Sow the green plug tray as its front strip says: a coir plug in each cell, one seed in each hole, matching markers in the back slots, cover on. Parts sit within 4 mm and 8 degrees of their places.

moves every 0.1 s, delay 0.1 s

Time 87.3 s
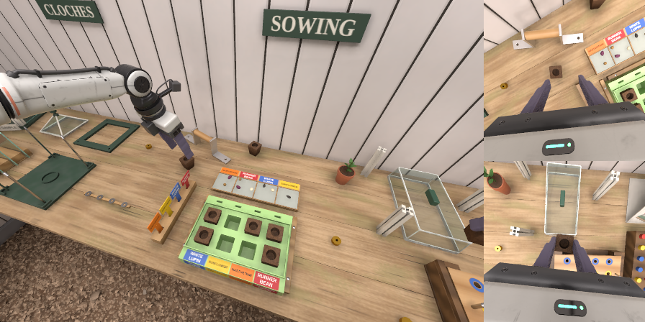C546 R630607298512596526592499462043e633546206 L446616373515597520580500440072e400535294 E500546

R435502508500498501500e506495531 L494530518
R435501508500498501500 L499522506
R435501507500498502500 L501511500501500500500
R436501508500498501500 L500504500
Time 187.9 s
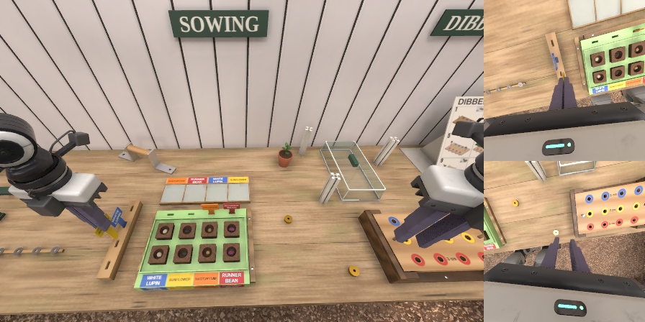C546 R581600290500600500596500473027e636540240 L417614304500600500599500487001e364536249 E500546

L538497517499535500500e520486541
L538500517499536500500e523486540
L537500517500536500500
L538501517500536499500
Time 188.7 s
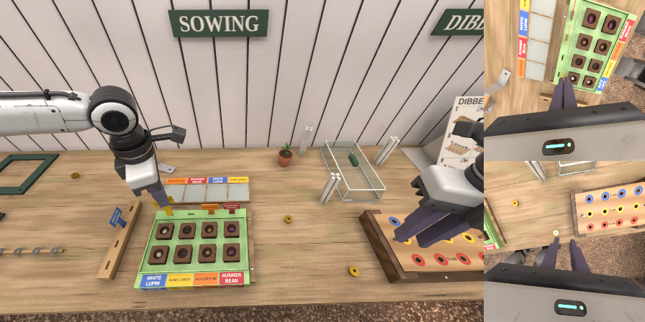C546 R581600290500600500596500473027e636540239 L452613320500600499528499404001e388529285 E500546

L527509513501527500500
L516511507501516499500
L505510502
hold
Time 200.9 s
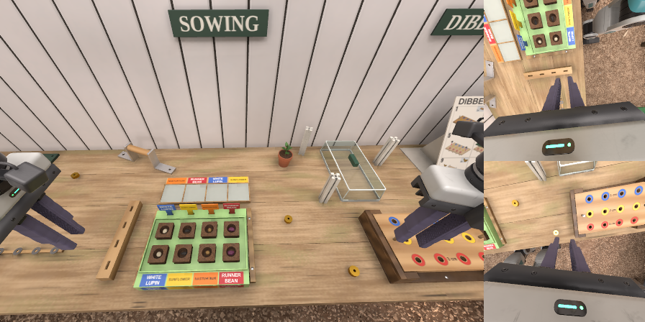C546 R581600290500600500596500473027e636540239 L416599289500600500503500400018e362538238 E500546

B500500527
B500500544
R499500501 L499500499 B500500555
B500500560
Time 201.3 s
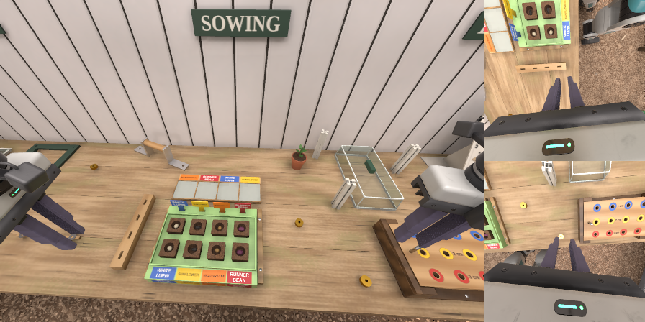C546 R581600290500600500596500473027e636540236 L416599289500600500503500400018e362538241 E500546

B500500557
B500500546
B500500529
R500500499 B500500512
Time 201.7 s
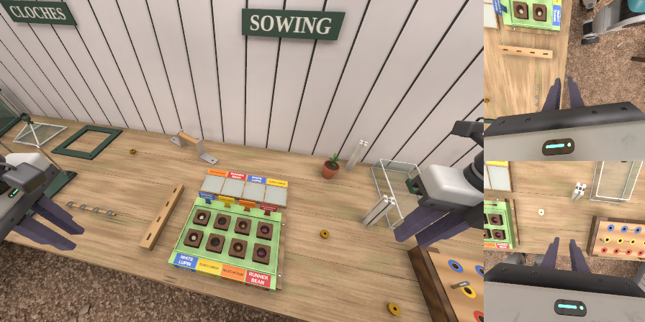C546 R581600290500600500596500473027e636540238 L416599289500600500503500400018e362538239 E500546

R501500499 L501500501
hold
hold
hold
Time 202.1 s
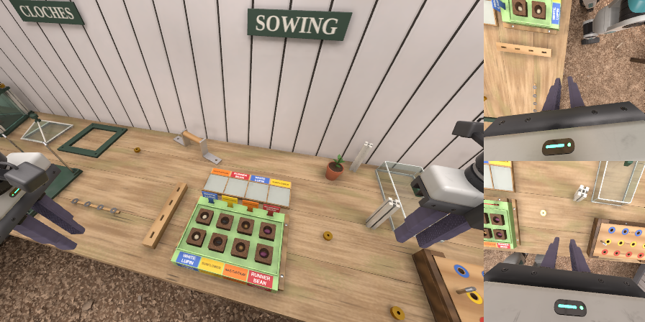C546 R581600290500600500596500473027e636540239 L416599289500600500503500400018e361538238 E500546

R508501507
R517502516500500500505
R529503528
R539504537500499500510
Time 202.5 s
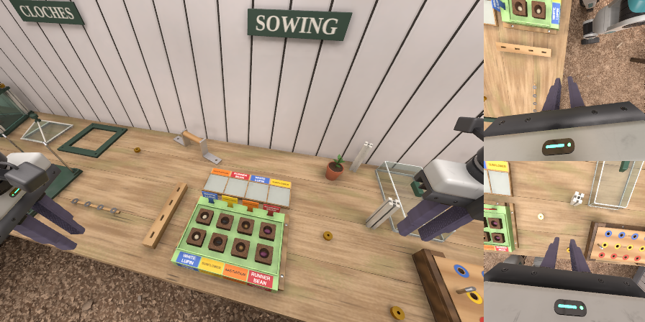C546 R588600297500600500596500473032e636540239 L416599289500600500503500400018e362538238 E500546

R545505542
R546505543501499500504
R546504543
R546504544501500499504
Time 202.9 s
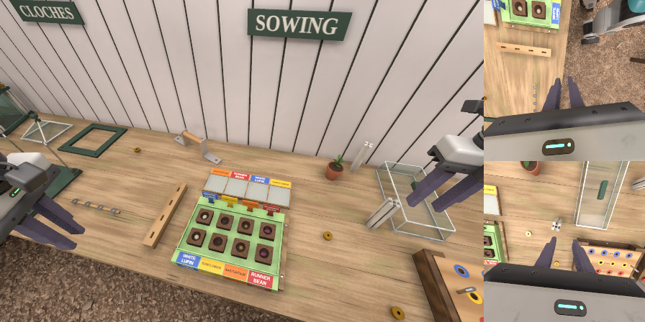C546 R608602315499600499597501474041e634541245 L416599289500600500503500400018e361538238 E500546

R546504544
R546505544501499499504e489497531
R545507543e486496536
R542511541
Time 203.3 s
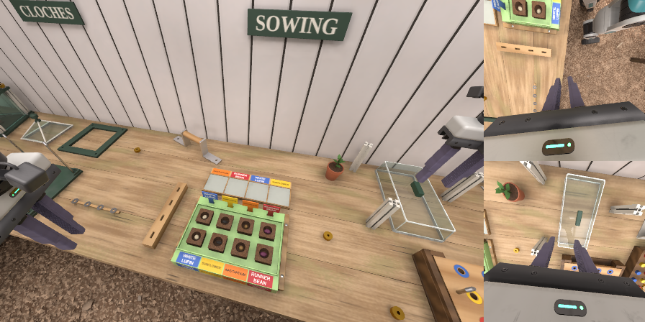C546 R627605334499600499597501475049e630540259 L416599289500600500503500400018e361538238 E500546

R531524530
R518534518
R508531509501499499500
R502522503
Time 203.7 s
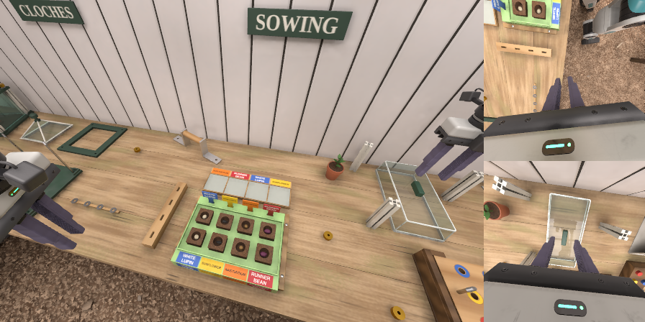C546 R637615342499600499597501475049e625542268 L416599289500600500503500400018e361538238 E500546

R500511501
hold
R500500500
hold
hold
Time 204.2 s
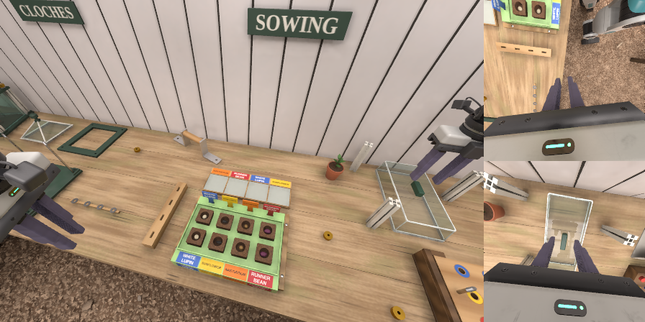C546 R637619343500600500597500476049e624544269 L416599289500600500503500400018e362538238 E500546

hold
R499505498500501500490
R498511495500501500483
R499518494
R499522495
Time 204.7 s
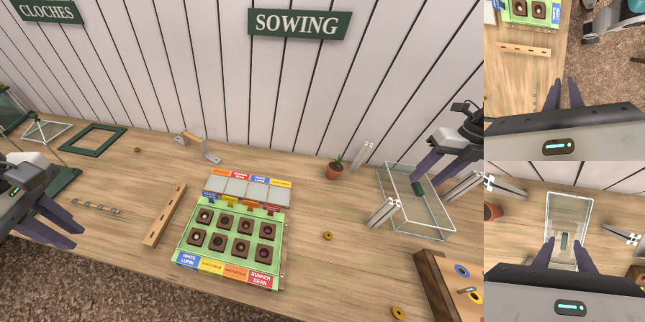C546 R636622342500600500597500475048e625545268 L416599289500600500503500400018e362538238 E500546

R499519498
R500513499
R500506500
hold
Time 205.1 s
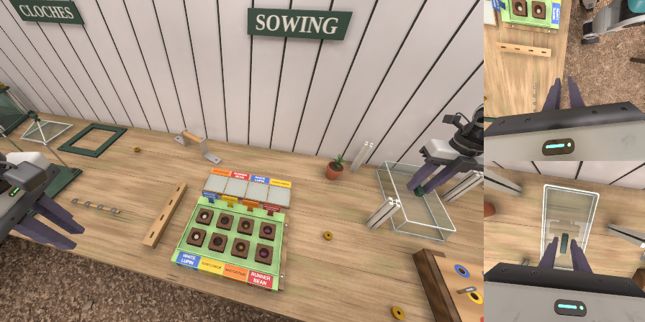C546 R636629340500600500597500475032e625547268 L416599289500600500503500400018e362538238 E500546

hold
R500500500500500500477
hold
hold
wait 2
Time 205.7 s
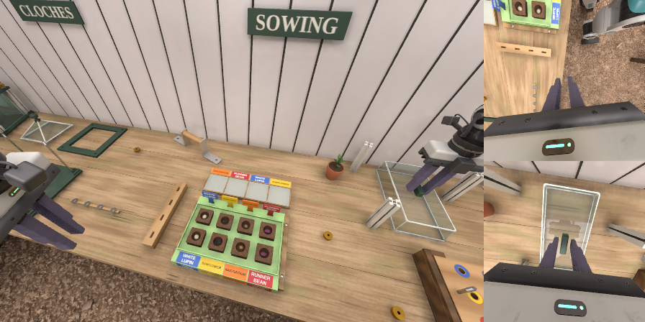C546 R636630340500600500597500475016e625548268 L416599289500600500503500400018e362538238 E500546

hold
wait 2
R500491500
R500480500
R500461500
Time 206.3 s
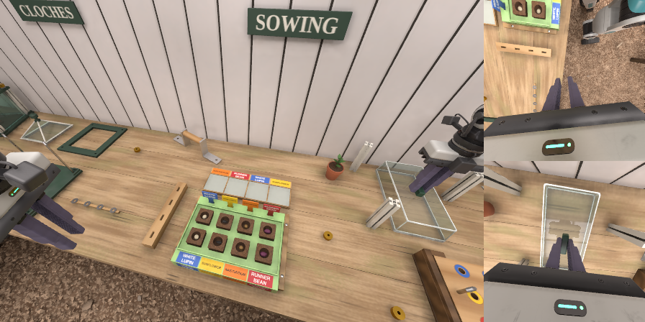C546 R636627340500600500597500475016e625546267 L416599289500600500503500400018e361538238 E500546

R499445500
R498437500
R495438499500498500500
R479447495500493500500
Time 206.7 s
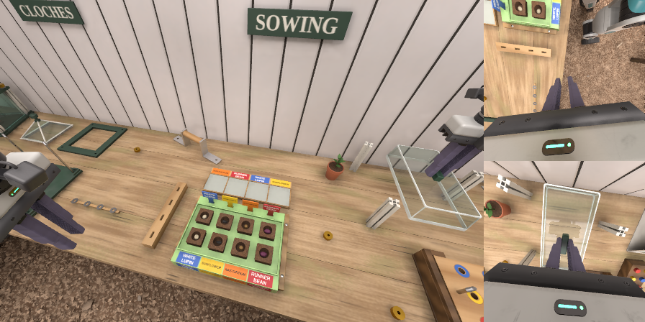C546 R636604340500600500597500475016e626539266 L416599289500600500503500400018e362538238 E500546

R462459490499488500500
R448477487499484500500e503490493
R440492486499481500500e503497493
R437500485500480500500e501499498
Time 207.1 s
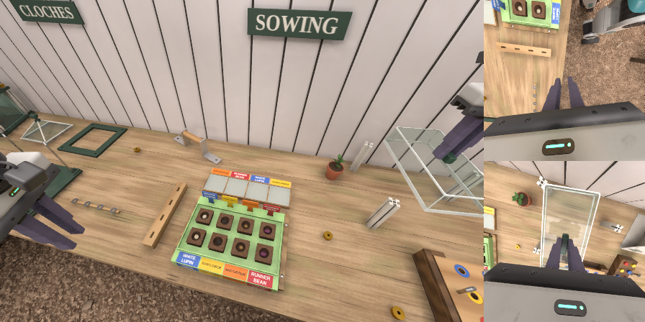C546 R621589337500600500600500491016e628535263 L416599289500600500503500400018e362538238 E500546

R436502484499480501500
R436501484499480502500
R436501485499480501500
R436501485499480501500
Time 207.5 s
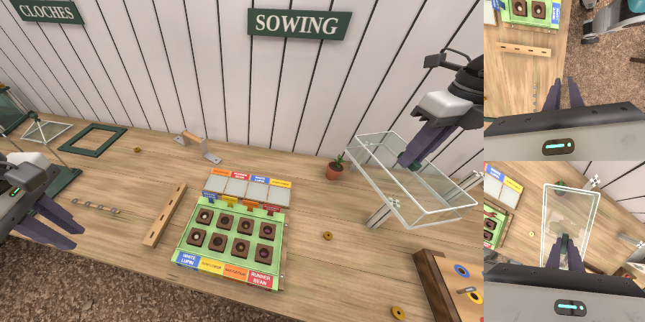C546 R594589330501600500598499521016e627535264 L416599289500600500503500400018e362538238 E500546

R435501484499480501500
R436501485500480501500
R436501485500480501500e479493527
R437501484499480501500
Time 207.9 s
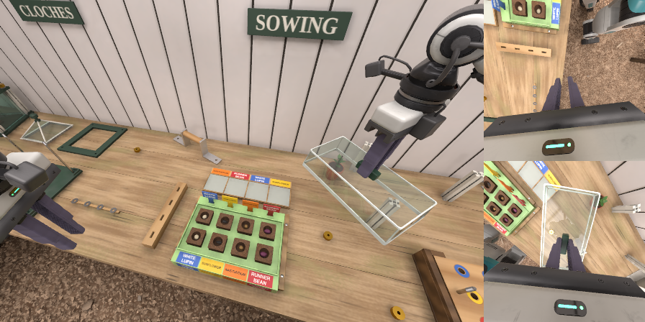C546 R563589323501600501585499553016e618533277 L416599289500600500503500400018e362538238 E500546

R437500485499481501500
R437499485500481501500
R437499485500480501500
R438500484500480501500
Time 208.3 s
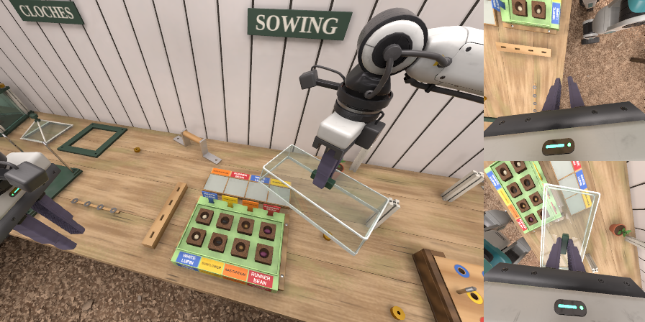C546 R536589316501600500566500575016e602531291 L416599289500600500503500400018e362538238 E500546

R438500485500480501500e452493526
R438500485500480501500
R439502485500481500500
R446511487500484500500
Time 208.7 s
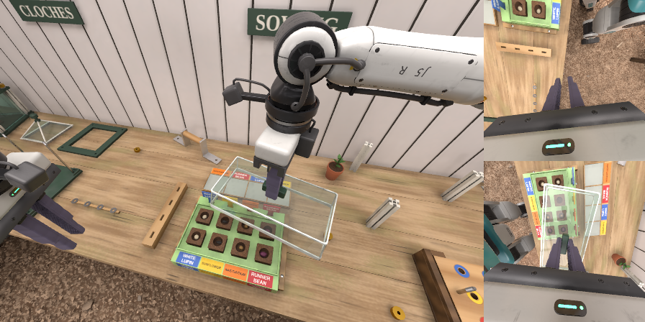C546 R509589309500600500540500592016e579528301 L416599289500600500503500400018e362538238 E500546

R456522490500487501500
R473531494500491501500
R488536497500495501500
R496538499
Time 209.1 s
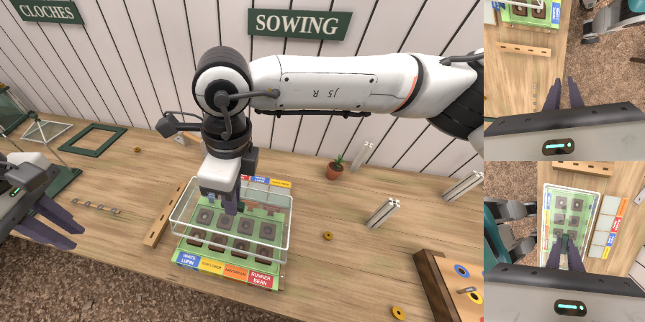C546 R492600305501600500523500597016e567535304 L416599289500600500503500400018e362538238 E500546

R500535500
R501526500
R501517501
R500508501
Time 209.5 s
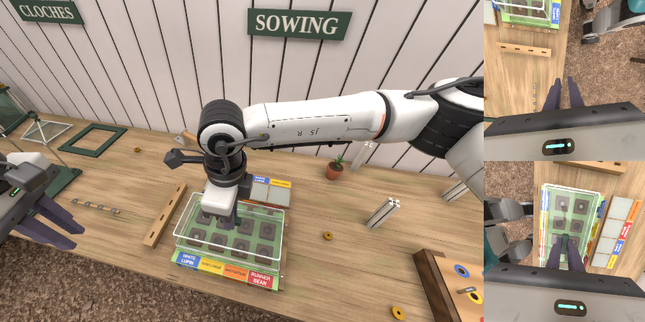C546 R492613305500600500522500597016e567541305 L416599289500600500503500400018e362538238 E500546

R500503500
hold
hold
R500499500
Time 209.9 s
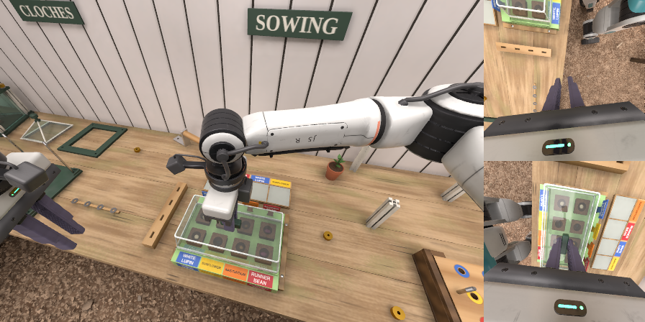C546 R492615305500600500523500597016e567542305 L416599289500600500503500400018e362538238 E500546

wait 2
R500501502
R500503504
R500507505
R500509504
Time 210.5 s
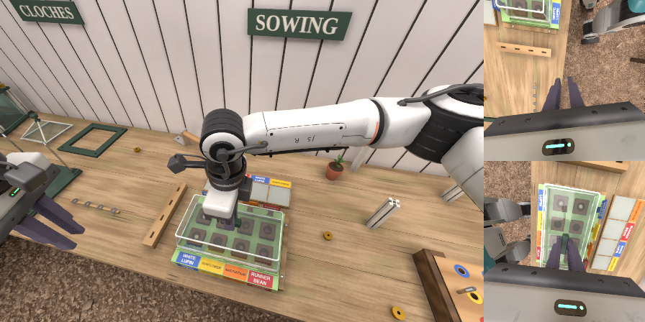C546 R492617306500600500523500597016e566542305 L416599289500600500503500400018e362538238 E500546

R500510503501501500500
R500510501
R500507500500500500500
R500504500
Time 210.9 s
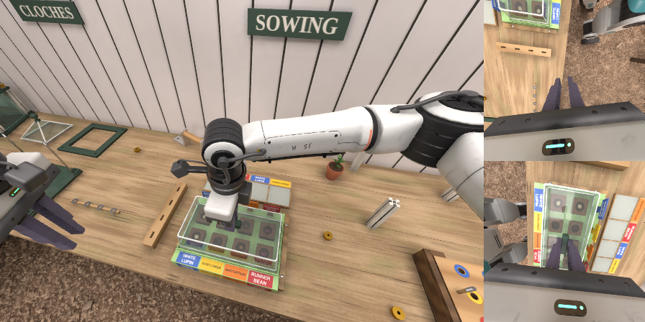C546 R492621307500600500523500597016e566545305 L416599289500600500503500400018e362538238 E500546

hold
hold
R500501500500500500525
hold
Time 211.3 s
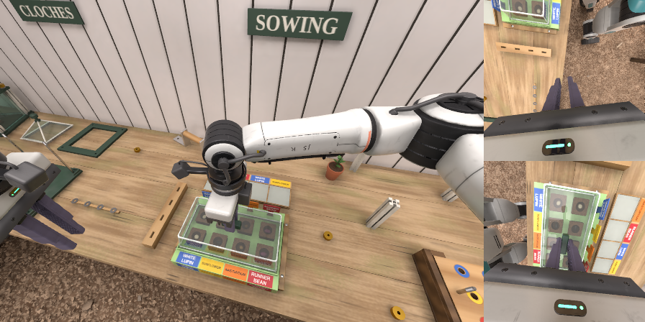C546 R492621307500600500523500597016e566545305 L416599289500600500503500400018e362538238 E500546

hold
hold
R500499500
R500495500
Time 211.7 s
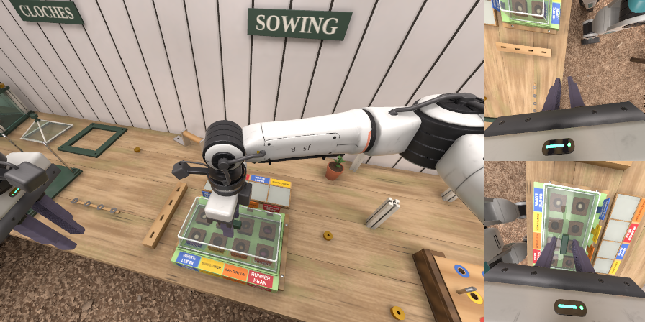C546 R492621307500600500523500597041e566545305 L416599289500600500503500400018e362538238 E500546

R500489500
R500475500
R501462499
R507453498
